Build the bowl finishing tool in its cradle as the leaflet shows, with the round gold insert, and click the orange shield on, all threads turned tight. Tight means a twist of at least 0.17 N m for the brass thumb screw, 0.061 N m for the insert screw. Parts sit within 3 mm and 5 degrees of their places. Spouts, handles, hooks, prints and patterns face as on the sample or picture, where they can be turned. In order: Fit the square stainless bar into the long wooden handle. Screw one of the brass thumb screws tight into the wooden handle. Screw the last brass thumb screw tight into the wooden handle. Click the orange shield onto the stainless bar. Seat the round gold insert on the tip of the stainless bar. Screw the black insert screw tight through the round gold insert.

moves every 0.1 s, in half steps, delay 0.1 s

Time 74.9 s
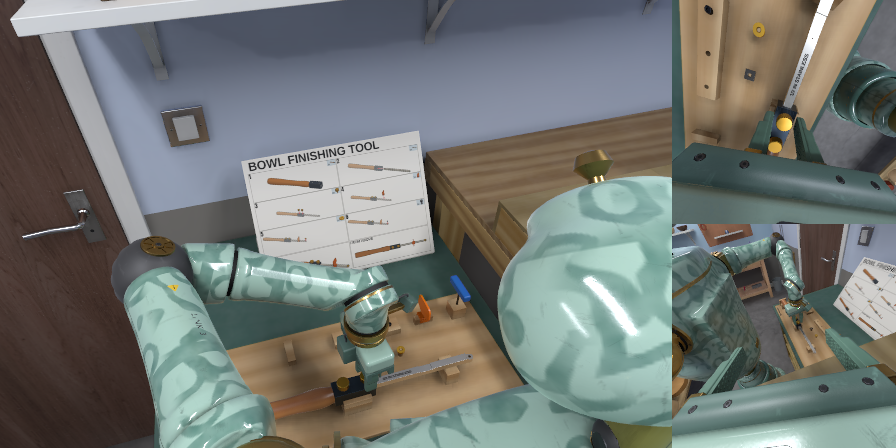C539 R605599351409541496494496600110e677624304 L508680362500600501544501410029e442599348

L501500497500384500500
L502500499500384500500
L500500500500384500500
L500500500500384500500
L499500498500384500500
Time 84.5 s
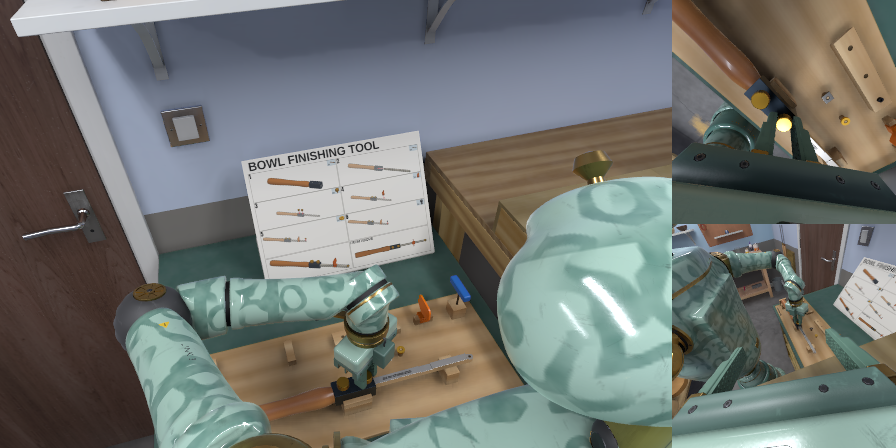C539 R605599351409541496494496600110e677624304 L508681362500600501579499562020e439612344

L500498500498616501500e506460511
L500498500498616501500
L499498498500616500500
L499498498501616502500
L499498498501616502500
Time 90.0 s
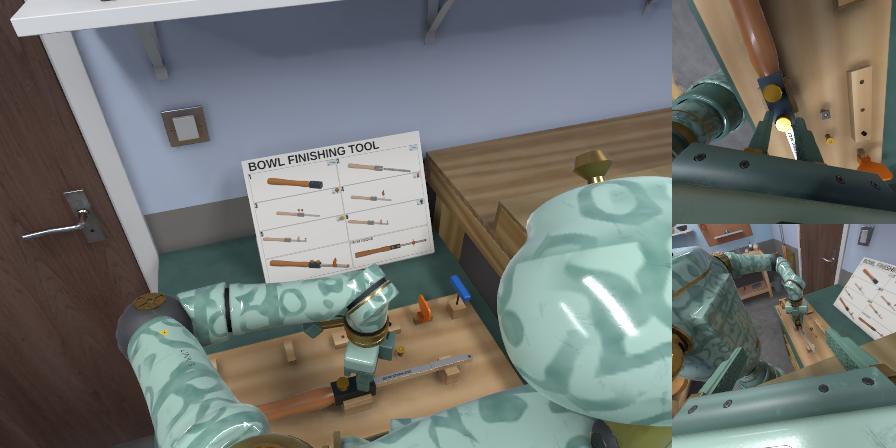C539 R605599351409541496494496600110e677624304 L508681362499600500507500600029e438621342

hold
L499500498500496500500
L499498498500500500471
hold
hold
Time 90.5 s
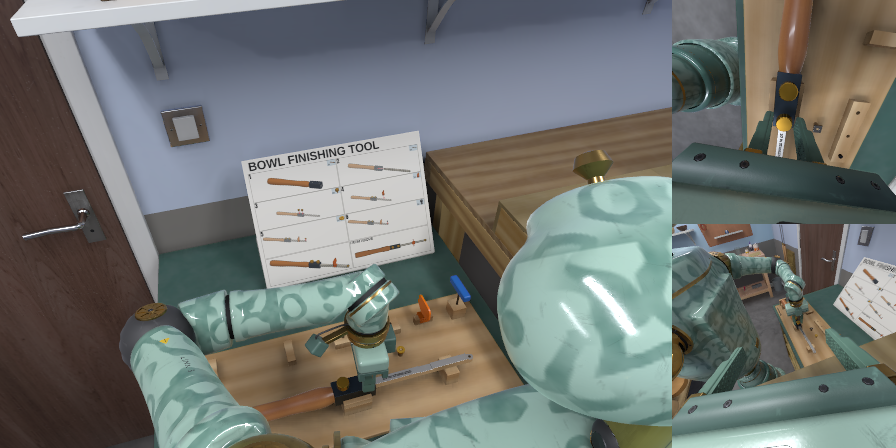C539 R605599351409541496494496600110e677624304 L508681362500600500486500599020e438622342

hold
L500498500502508499500
L500498500502548499500
L500498500500590500500
L500498500500612500500e500460513
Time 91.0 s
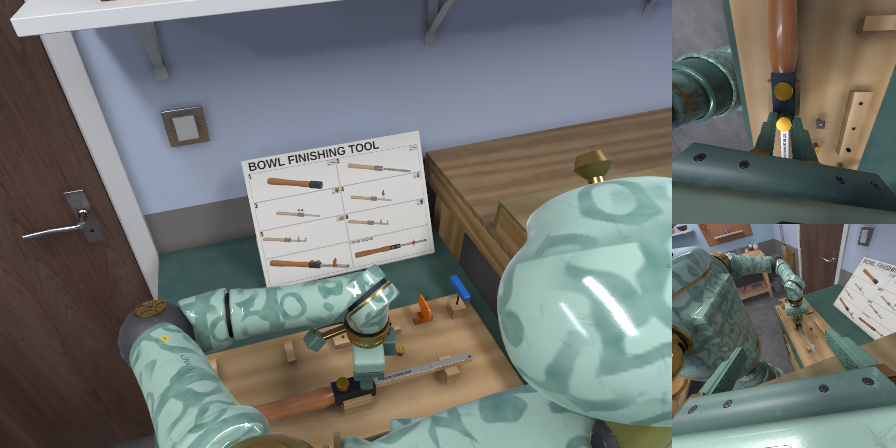C539 R605599351409541496494496600110e677624304 L508681362500600500508500600020e438621342

L500498500502614499500
L500498500502616499500
L500498500500616500500
L500498500499616498500
L500498500499616498500
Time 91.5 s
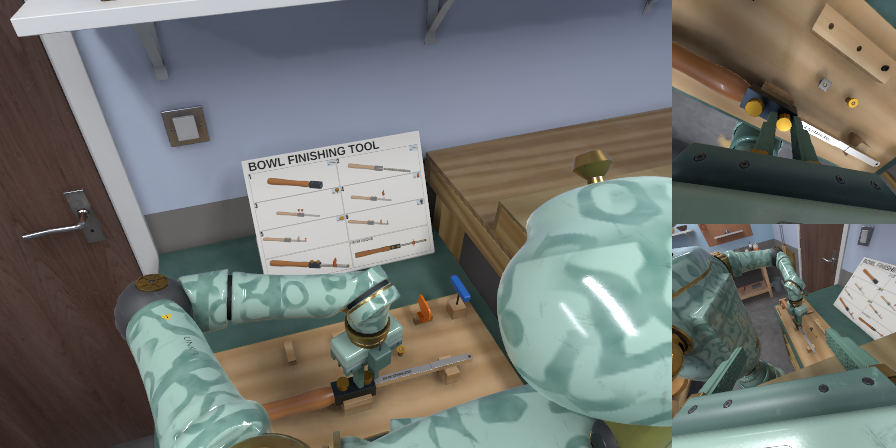C539 R605599351409541496494496600110e677624304 L508681362499600500594500534020e439610345

L500498500502616499500
L500498500502616499500
L500498500500618500500e507464508
L500498500499616498500
L500498500500616500500
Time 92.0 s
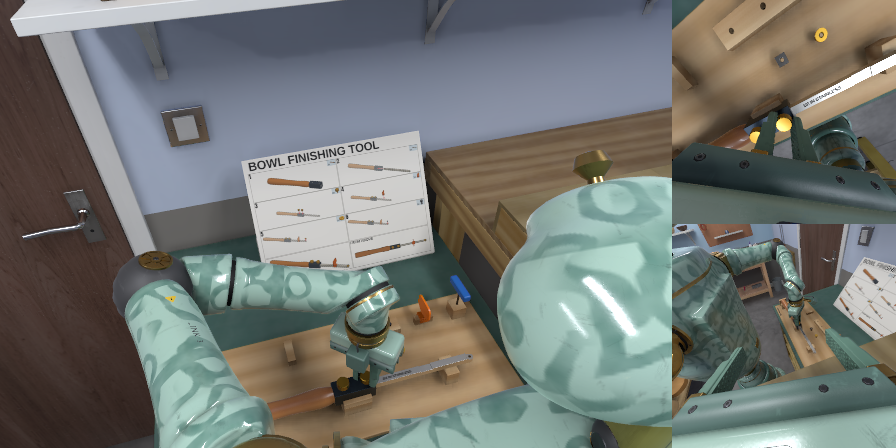C539 R605599351409541496494496600110e677624304 L508681362500600501583501444020e441603347

L500498500500616500500
L500498500500618500500
L500498500500616500500
L499498498500616500500e517466507
L500498500500616500500
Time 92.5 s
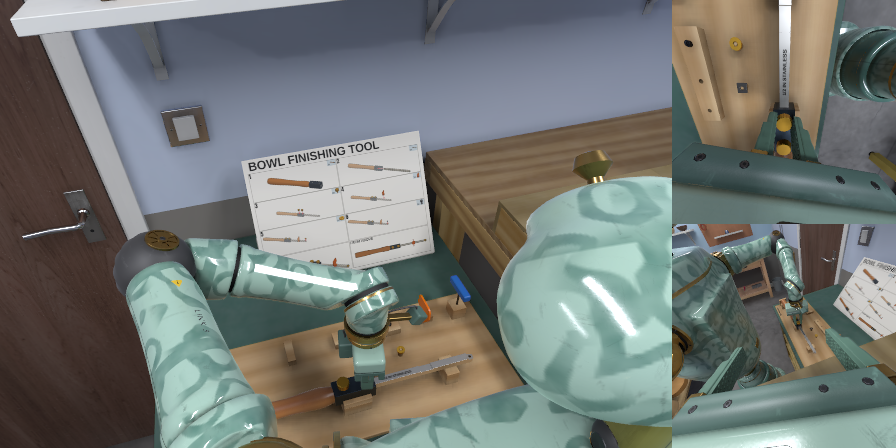C539 R605599351409541496494496600110e677624304 L508681362500600501493501400020e443596348

L500498500500616500500
L500498500501616502500
L498498501501616502500
L498498501501616502500
L498498501501616502500
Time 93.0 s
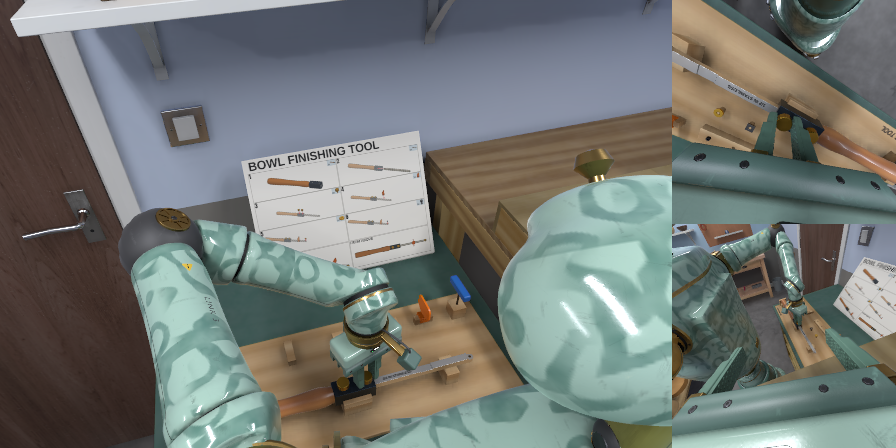C539 R605599351409541496494496600110e677624304 L508681362501600501411501455020e447588350

L500498500501618502500
L499498498500620500500
L499498496500614500500
L497498497500574500500
L497498499501530502500
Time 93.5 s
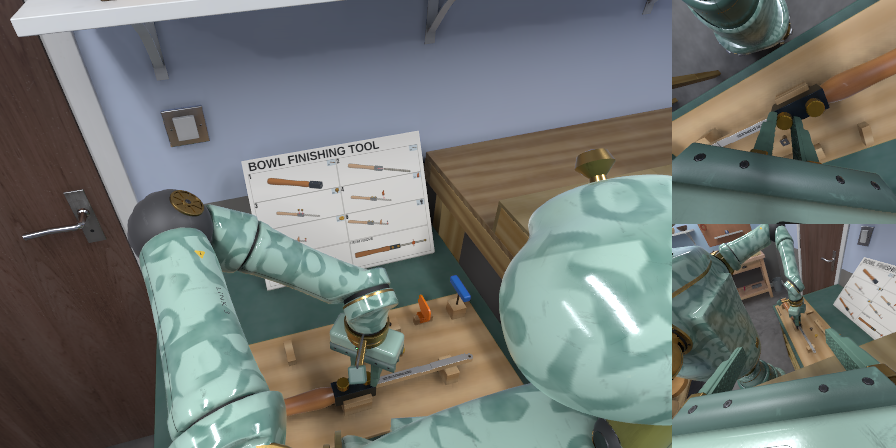C539 R605599351409541496494496600110e677624304 L508681362500600501413500550021e451583350

hold
hold
L497498499500502500511
hold
hold
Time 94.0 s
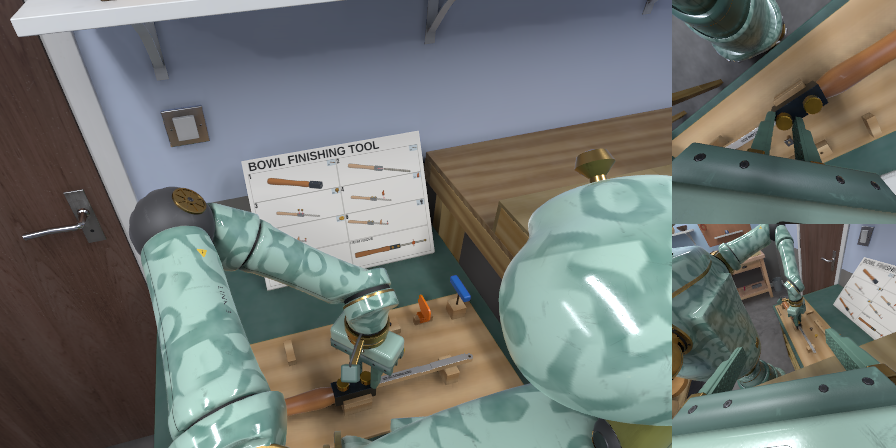C539 R605599351409541496494496600110e677624304 L508681362500600501416500555031e451582351

L500500500
hold
hold
hold
L500484500
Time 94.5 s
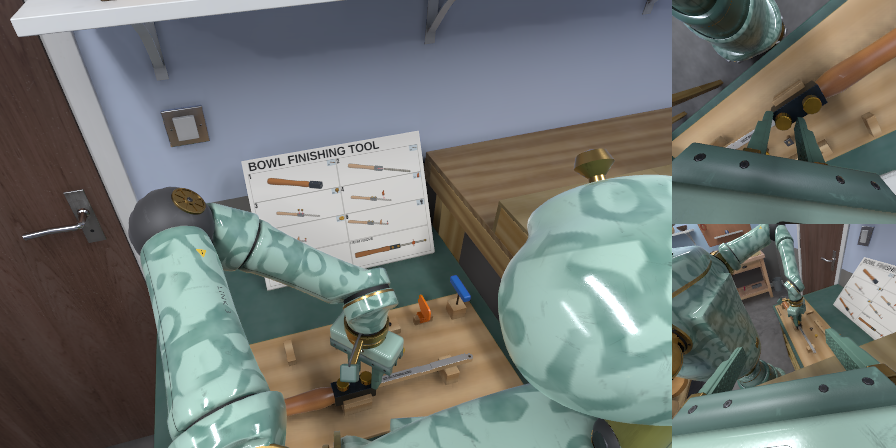C539 R605599351409541496494496600110e677624304 L508681362500600501417500555031e451582351

L503470501500494500500
L511466513498462501500
L519474523496428499500
L527480533496406499500e518502508
L529488534496398499500e521508512
